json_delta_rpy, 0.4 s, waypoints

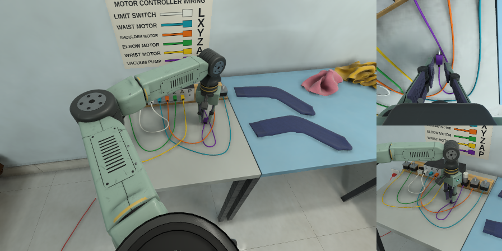R 744 -159 41, 0 0 -100, -39 -92 0, 23. Camera 233 -11 587, 65 -9 -75, -14 -99 0

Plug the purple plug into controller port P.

{"arm": {"position": {"x": 0.0, "y": 0.0, "z": -19.8}, "rotation": {"roll": 0.0, "pitch": 0.0, "yaw": -0.5}}}
